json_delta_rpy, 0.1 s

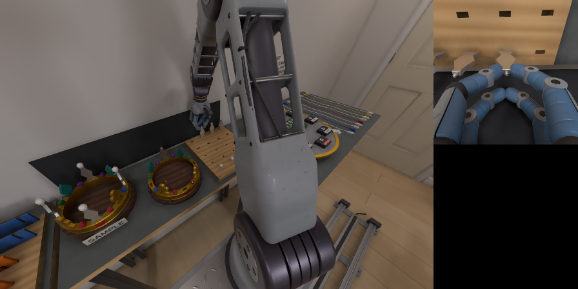R 864 -181 72, 16 0 -99, -1 100 0, 8, tips 18 -11 147, 18 13 147, -18 5 146, -18 -7 146. Camera 301 139 487, 60 -46 -65, -61 -79 0

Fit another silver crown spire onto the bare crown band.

{"arm": {"position": {"x": 0.0, "y": 0.0, "z": 0.9}, "grip": 0.00, "thumb": {"thumb_x": 0.0, "thumb_y": 1.5, "thumb_z": -1.0}, "index": {"index_x": 0.0, "index_y": -2.4, "index_z": -1.4}, "middle": {"middle_x": 0.0, "middle_y": -2.1, "middle_z": -1.6}, "ring": {"ring_x": 0.0, "ring_y": 2.1, "ring_z": -1.2}}}
